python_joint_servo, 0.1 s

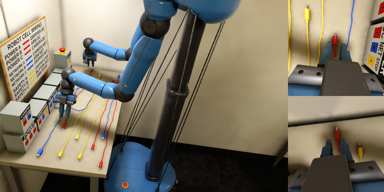R joints 17 7 87 -22 -86 69, 470 -421 894, 3 -40 -92, -100 -7 0, 23. L joints -20 8 85 -23 -99 103, 471 167 889, 3 40 -92, 100 -7 0, 23. Torso joints 802. Base. Camera 123 1029 1711, -5 -81 -58, -99 -4 15
right.servo_j([0.294, 0.124, 1.525, -0.383, -1.502, 1.209])
right.gripper.move(0.023)
left.servo_j([-0.344, 0.144, 1.484, -0.402, -1.730, 1.799])
left.gripper.move(0.023)
torso.move(0.802)
base.move(0.000, 0.000, 0.000)

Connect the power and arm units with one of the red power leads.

right.servo_j([0.299, 0.140, 1.465, -0.399, -1.478, 1.277])
left.servo_j([-0.334, 0.155, 1.449, -0.395, -1.727, 1.855])
